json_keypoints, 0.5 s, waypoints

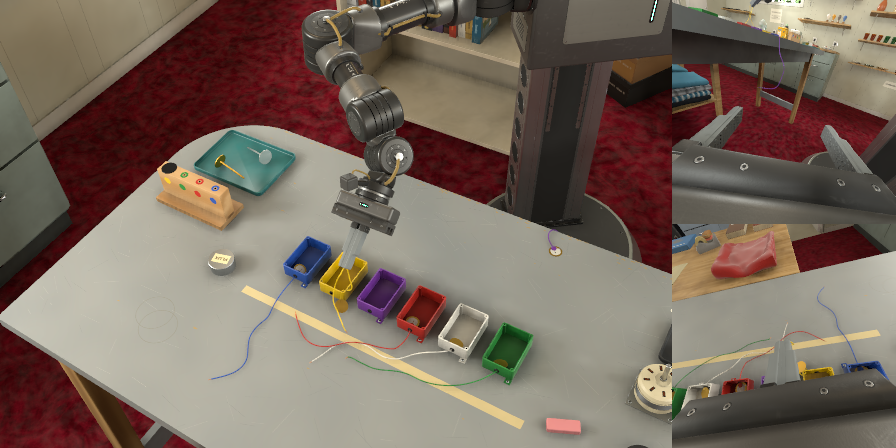R 615 -619 989, 66 -46 -59, -57 -82 1, 0. L 473 138 745, -14 -98 -13, -99 14 -3, 110. Camera 1514 -609 2062, -68 -2 -73, 7 99 -8
{"right": {"points": [535.6, -563.5, 1059.4, 620.9, -610.7, 988.8, 609.6, -627.2, 988.9]}, "left": {"points": [489.5, 256.0, 759.6, 408.9, 147.2, 742.6, 537.5, 128.9, 746.5]}}

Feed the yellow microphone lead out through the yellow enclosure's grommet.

{"right": {"points": [592.3, -578.8, 1019.4, 660.4, -601.1, 922.7, 652.1, -619.3, 923.1]}, "left": {"points": [490.1, 255.4, 759.6, 409.3, 146.7, 742.6, 538.0, 128.3, 746.4]}}
